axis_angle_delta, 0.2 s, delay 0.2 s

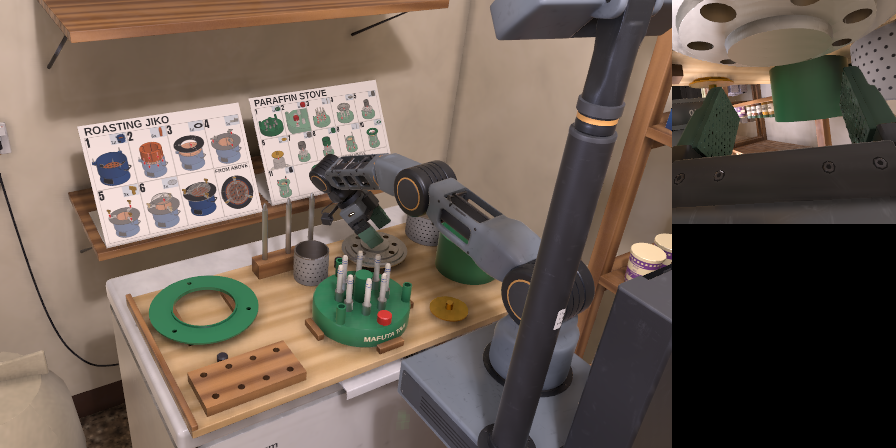R 594 -42 91, -51 -49 -71, 70 -71 0, 86. Base. Camera -493 789 925, 72 -47 -52, -52 -85 5

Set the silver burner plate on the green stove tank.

position: 0.1 -0.3 -1.8; rotation: -0.03 -0.99 0.11 0.1
base: 0.0 0.0 0.0
